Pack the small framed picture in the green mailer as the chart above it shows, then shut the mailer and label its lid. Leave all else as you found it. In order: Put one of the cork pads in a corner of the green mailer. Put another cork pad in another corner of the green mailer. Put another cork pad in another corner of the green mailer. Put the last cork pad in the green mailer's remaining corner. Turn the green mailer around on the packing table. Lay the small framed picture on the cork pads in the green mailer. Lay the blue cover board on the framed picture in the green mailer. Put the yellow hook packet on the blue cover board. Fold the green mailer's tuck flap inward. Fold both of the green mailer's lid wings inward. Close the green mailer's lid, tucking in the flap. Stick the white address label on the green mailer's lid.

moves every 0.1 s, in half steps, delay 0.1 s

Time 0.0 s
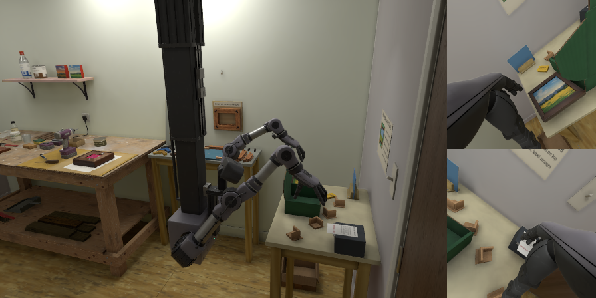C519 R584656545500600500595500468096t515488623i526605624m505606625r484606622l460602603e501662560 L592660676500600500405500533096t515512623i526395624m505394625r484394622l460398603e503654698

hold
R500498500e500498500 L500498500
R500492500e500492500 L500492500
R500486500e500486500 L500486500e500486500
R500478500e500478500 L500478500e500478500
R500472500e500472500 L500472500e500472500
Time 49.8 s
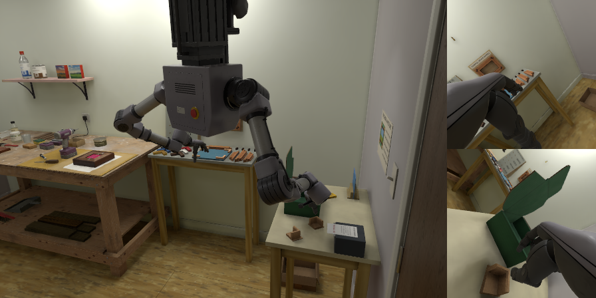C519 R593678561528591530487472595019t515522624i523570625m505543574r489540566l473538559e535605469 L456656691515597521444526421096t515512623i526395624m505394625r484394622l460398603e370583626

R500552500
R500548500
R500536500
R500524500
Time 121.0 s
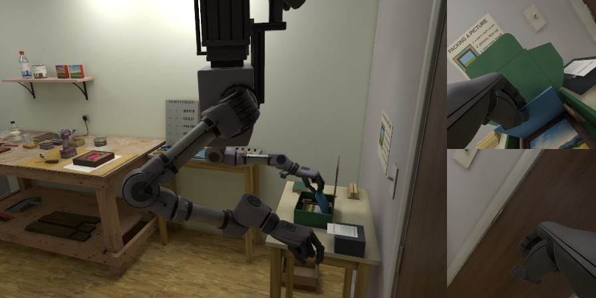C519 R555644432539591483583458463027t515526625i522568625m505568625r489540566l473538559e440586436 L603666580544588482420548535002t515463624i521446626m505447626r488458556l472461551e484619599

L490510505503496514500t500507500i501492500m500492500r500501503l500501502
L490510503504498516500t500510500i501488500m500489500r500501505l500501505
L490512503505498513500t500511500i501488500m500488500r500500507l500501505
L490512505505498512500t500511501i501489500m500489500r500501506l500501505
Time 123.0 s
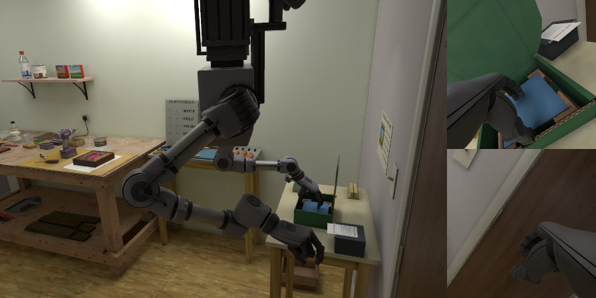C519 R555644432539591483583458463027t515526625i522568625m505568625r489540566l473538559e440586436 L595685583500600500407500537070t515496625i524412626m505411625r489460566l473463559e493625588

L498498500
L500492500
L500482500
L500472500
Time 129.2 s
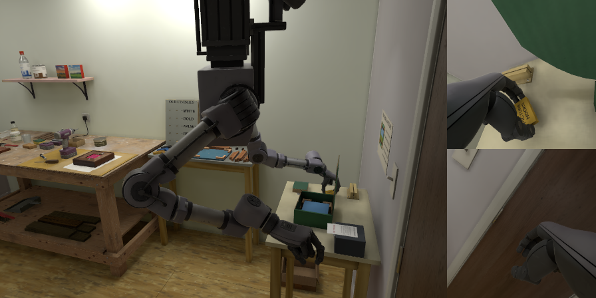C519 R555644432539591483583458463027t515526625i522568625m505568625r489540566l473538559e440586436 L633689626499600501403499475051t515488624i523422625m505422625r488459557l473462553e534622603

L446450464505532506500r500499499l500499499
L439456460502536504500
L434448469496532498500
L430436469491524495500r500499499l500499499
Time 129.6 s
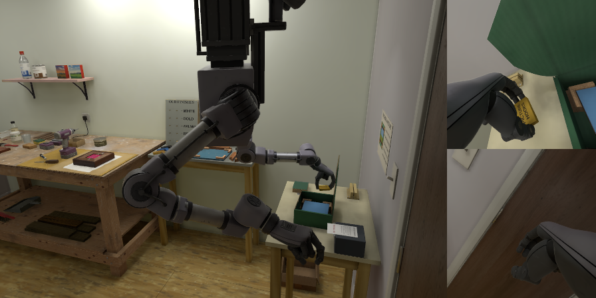C519 R555644432539591483583458463027t515526625i522568625m505568625r489540566l473538559e440586436 L622678618497600504400497498051t515488624i523422625m505422625r488458556l473461552e521623607

L437436454487518495500
L449444433486516498500
L459456416488518501500
L464468409492520503500
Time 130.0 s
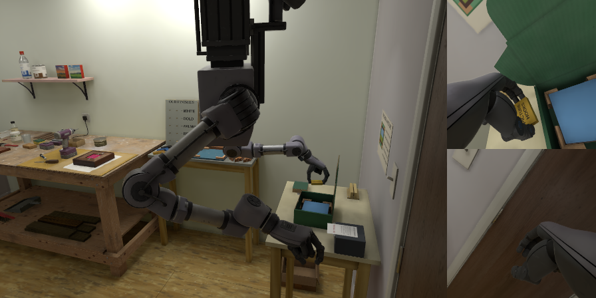C519 R555644432539591483583458463027t515526625i522568625m505568625r489540566l473538559e440586436 L609665607501600497401501511051t515488624i523422625m505422625r488457556l472460551e505619616

L469474401498524502500
L473482402502528502500
L483506413506528499500
L487536435506524497500
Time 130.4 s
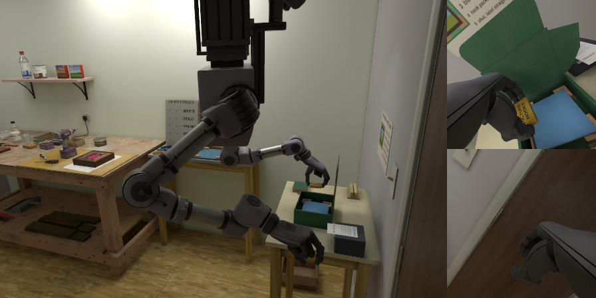C519 R555644432539591483583458463027t515526625i522568625m505568625r489540566l473538559e440586436 L603661587499600497404500529051t515488624i523422625m505422625r488457556l472460551e501624600

L492554463504514500500
L496552484502506500500
L500532496
hold
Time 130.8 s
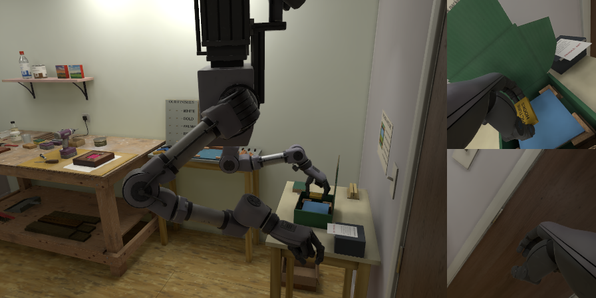C519 R555644432539591483583458463027t515526625i522568625m505568625r489540566l473538559e440586436 L602671580500600500407500538051t515488624i523422625m505422625r488457556l472460551e500626586

L500502500500500500500
hold
L500502500
L500514500
L500528502
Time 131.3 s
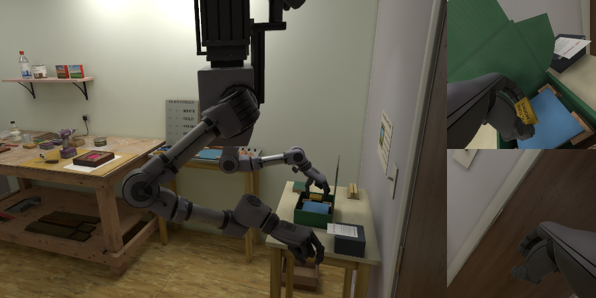C519 R555644432539591483583458463027t515526625i522568625m505568625r489540566l473538559e440586436 L602672580500600500407500538051t515488624i523422625m505422625r488457556l472460551e500626585

L498542502
L498548502
L498546500
L500538500
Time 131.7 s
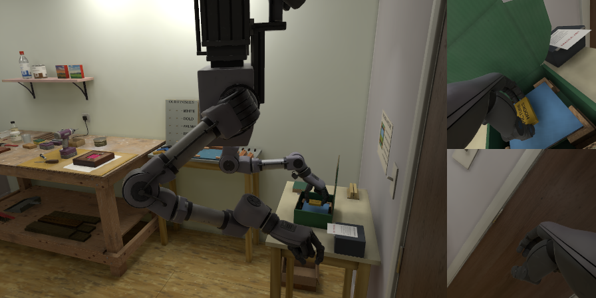C519 R555644432539591483583458463027t515526625i522568625m505568625r489540566l473538559e440586436 L601681580500600500407500538051t515488624i523422625m505422625r488457556l472460551e500626585

L500528500
L500518500t502491499i500504499m500504499
L500508500t501497500i500501500m500501500
Lt499500500i500499500m500499500
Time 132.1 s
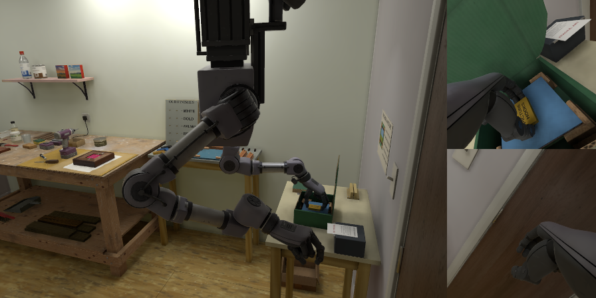C519 R555644432539591483583458463027t515526625i522568625m505568625r489540566l473538559e440586436 L601686580500600500407500538051t516488624i523422625m505422625r488457556l472460551e500626585

Lt499501500
Lm500499500
Lt500501500i500499500m500499500
Lt500503500i500497500m500497500
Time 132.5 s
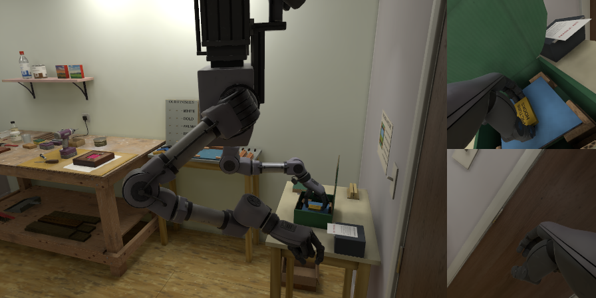C519 R555644432539591483583458463027t515526625i522568625m505568625r489540566l473538559e440586436 L601686580500600500407500538055t515490624i523421625m505420625r488457556l472460551e500626585

Lt500506500i501492500m500492500r500501503l500501502
Lt500507500i501491500m500491500r500501505l500501504
Lt500504500r500501505l500501504
Lt500501500r500501506l500501505
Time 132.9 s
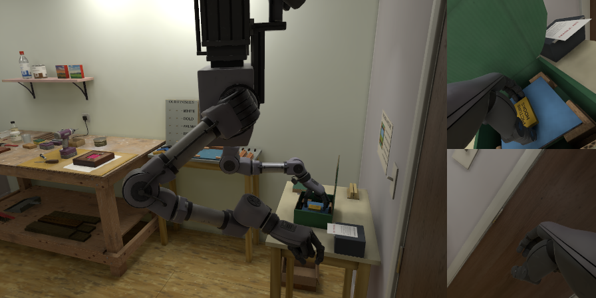C519 R555644432539591483583458463027t515526625i522568625m505568625r489540566l473538559e440586436 L601686580500600500407500538070t515497625i524412625m505412625r488458559l473461554e500626585

Lt500499500r500501505l500501504
Lr500501504l500501503
Lr500501502
Ll500500501
hold
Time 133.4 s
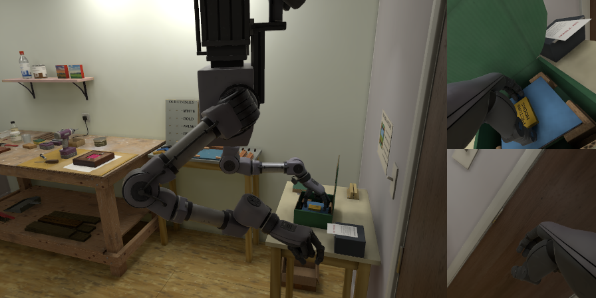C519 R555644432539591483583458463027t515526625i522568625m505568625r489540566l473538559e440586436 L601686580500600500407500538071t515496624i524411625m505411625r489460566l473462559e500626585

hold
R519490506508498497500t500501500i500499500m500499500 L500492500
R538480514515496494500 L500484500
R550478519521494494500i500499500 L500470502
R551482521525494493500 L498460500t500499500i500503500m500502500
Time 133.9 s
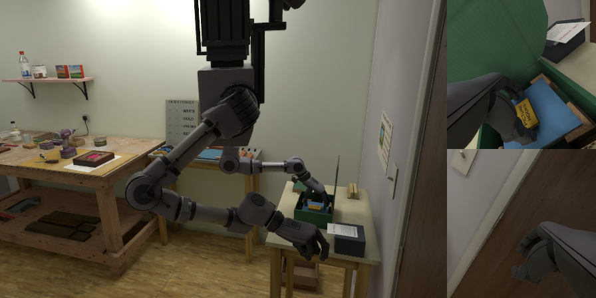C519 R560641434541591490583458462026t515526625i522567625m505567625r489540566l473538559e441588437 L601684580500600500407500538071t515496624i524411625m505411625r489460566l473462559e500626585

R545486523528494495500 L493456495496498502500t500495500i499506500m500505500
R535488526526494499500 L489456489490498503500t500492500i499509500m500508500
R534490533526490499500 L476454484483496506500t500490500i499510500m500510500
R536492536524488499500 L467452477475494509500t500489500i499511500m500511500
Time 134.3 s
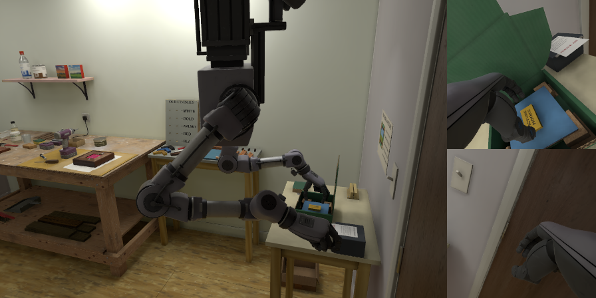C519 R569638440543590510584464458026t515526625i522567625m505567625r489540566l473538559e446597444 L599674579499600495407500537058t515490625i524418625m505417625r489460566l473462559e498626586

R545492541524486497500 L463452472471494509500t500490500i499511500m500511500
R556492552524484497500 L463452472471494507500t500490500i499510500m500511500
R565488559526480497500 L467456475473494507500t500491500i500504500m500505500
R569484563526476499500 L471464477477494507500t500497500i500503500m500504500
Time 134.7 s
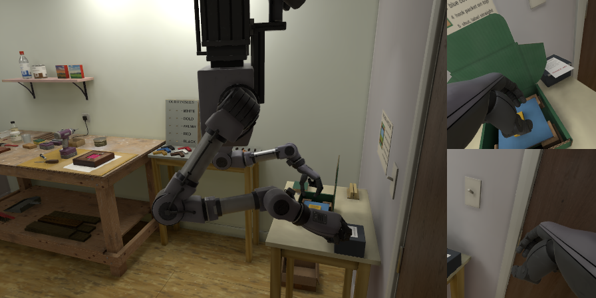C519 R580636451543585530587470462026t515526625i522567625m505567625r489540566l473538559e455608450 L592664572494597476405502532031t515478625i522432625m505431625r489460566l473462559e492624591

R569480563524474501500 L482478486484496504500i500499500m500501500
R561476558525474505500 Lt500497499i500503500m500504499
R552474551523476508500 Lt500498500i500501500m500501500
R538476538517480510500 Lt500497500m500501500
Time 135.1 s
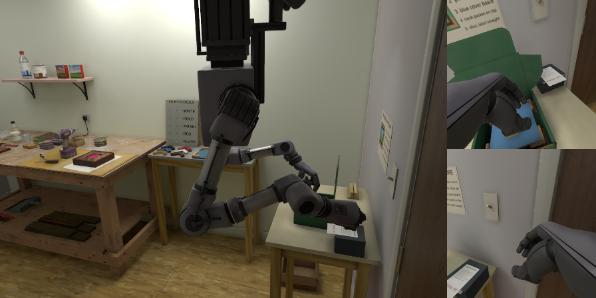C519 R593631465534578553594477474025t515527625i522567625m505567625r489540566l473538559e473619453 L588660570492594467404503529025t515474624i522433625m505434625r489460566l473462559e488622595

R520486522511488507500 Lt500499500m500499500
Lm500499500
Lt500501500
L500500500t500501500
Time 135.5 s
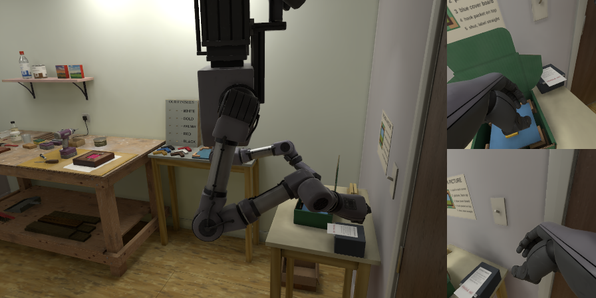C519 R597629469527575560596482480025t515527625i522567625m505567625r489540566l473538559e483623451 L588660570492594467404503530024t515473624i522434625m505434625r489460566l473462559e489622596

B500501500
B499505498
B498514493
B497525487
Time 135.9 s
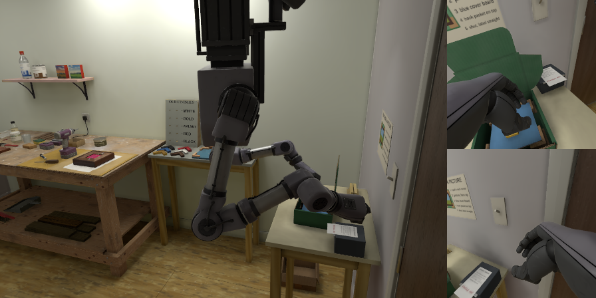C519 R596629470527575560596482479025t515527625i522567625m505567625r489540566l473538559e482623451 L589660570492594467405503530025t515473624i522434625m505433625r489460566l473462559e489622596

B496536483
B495545478
B494553474
B493558471
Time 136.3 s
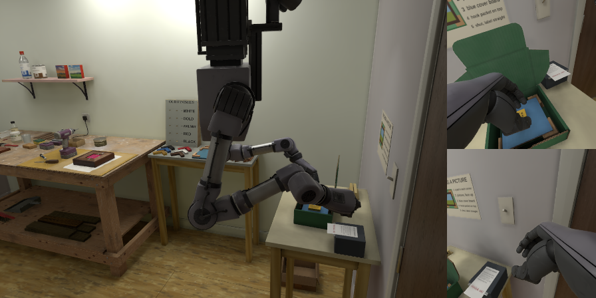C519 R593629481530575558595482474025t515527625i522567625m505567625r489540566l473538559e478622466 L590660582490594468406503535025t515473624i522434625m505433625r489460566l473462559e492622611

B493563469
B493566468
B493570466
B492570466
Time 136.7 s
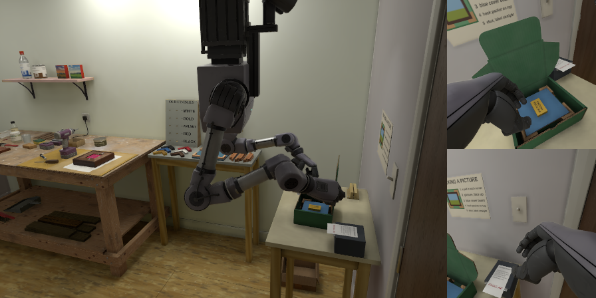C519 R588629500536575555592482465025t515527625i522567625m505567625r489540566l473538559e472622495 L595660601487594469410503544025t515473624i522434625m505433625r489460566l473462559e499622638

B493566467
B493562469
B494559471
B494553474
